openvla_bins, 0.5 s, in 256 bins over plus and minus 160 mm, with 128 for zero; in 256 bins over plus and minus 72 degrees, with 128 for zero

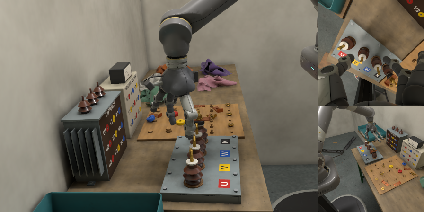R 61 53 977, 6 93 36, -40 -31 86, 82, tips 0 -60 176, 30 124 157, 0 45 178, -30 124 157. Camera 573, -10 -93 -35

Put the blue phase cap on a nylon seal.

118 113 170 125 68 110 90 128 140 128 128 128 128 128 123 128 128 128 128
